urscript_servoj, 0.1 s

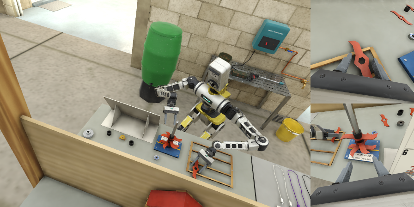R joints 60 31 -45 115 -116 78 13, 478 -21 131, 43 59 -68, 81 -59 0, 60. L joints 105 74 -121 119 -140 48 70, 510 327 27, 73 2 -68, 2 -100 0, 60. Torso joints 252. Base. Camera 1323 533 1169, -56 -50 -66, -76 63 18
servoj([1.0431, 0.5368, -0.7939, 2.0052, -2.0315, 1.3687, 0.2182]) # right
rq_move(116) # right
servoj([1.8325, 1.2926, -2.1054, 2.0809, -2.4439, 0.8290, 1.2213]) # left
rq_move(117) # left
set_torso([0.252])
set_base([0.000, 0.000, 0.0000])

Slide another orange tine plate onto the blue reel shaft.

rq_move(209) # left
set_base([0.000, 0.000, 0.0004])
